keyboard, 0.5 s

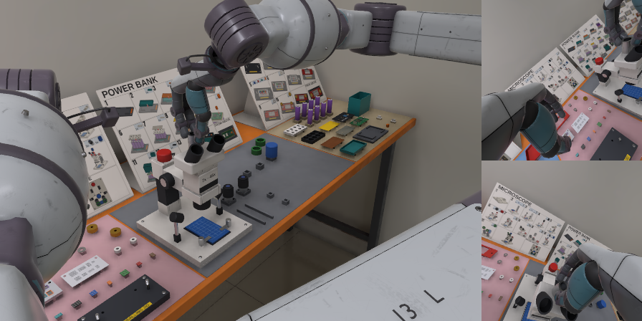R -103 345 774, -4 100 4, -59 -6 81, 20, tips 20 38 152, 30 79 154, 5 78 154. L -297 384 565, 0 100 0, 49 0 -87, 42, tips 21 -27 153, 30 -89 155, 6 -89 154. Base. Camera 608, -1 47 88, 100 2 0

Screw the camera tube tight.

R> d2 f1 w1 i1 q36 l1 z3 thumb 0 -2 0 index 0 3 0 middle 0 2 0
